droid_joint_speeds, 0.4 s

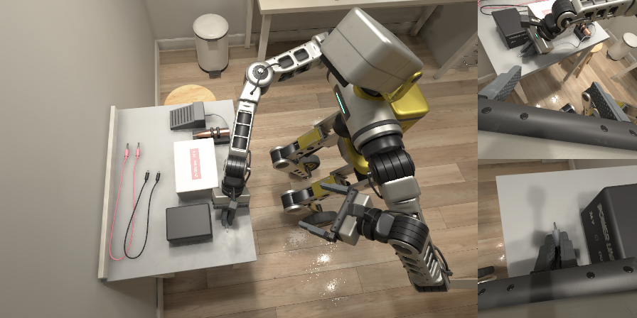R joints 88 -13 -104 57 -85 41 -21, 493 240 19, 22 56 -80, 97 -3 24, 11. L joints -27 61 79 142 -61 87 -4, 271 284 239, 57 -55 -61, -68 -73 2, 110. Torso joints 286. Base. Camera 513 424 903, -10 -41 -91, -98 17 3

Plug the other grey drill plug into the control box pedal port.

[0.37, 0.08, 0.23, 0.16, 0.15, 0.29, 0.09, 1.00, 0.00, 0.00, 0.00, 0.00, 0.00, 0.00, 0.00, 0.00, 0.000, 0.000, 0.000, 0.000]
